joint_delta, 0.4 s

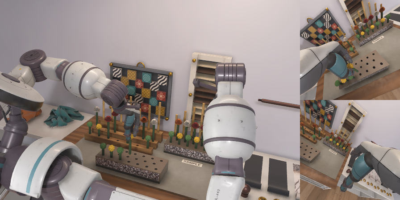R joints -32 83 115 107 95 -99 10, 488 -627 370, 0 0 -100, 100 0 0, 119, tips 21 -14 152, 30 130 154, 6 130 155. L joints 149 4 -89 110 78 -93 106, 563 -250 205, -4 -2 -100, -100 1 4, 21, tips 21 -38 153, 31 -80 153, 5 -78 151. Torso joints 284. Base. Camera -540 -725 860, 87 31 -38, 36 -93 5

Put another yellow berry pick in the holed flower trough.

R500499500501500501500500 L495497490513495505516485t500491498i500504499m500504498 B500500500
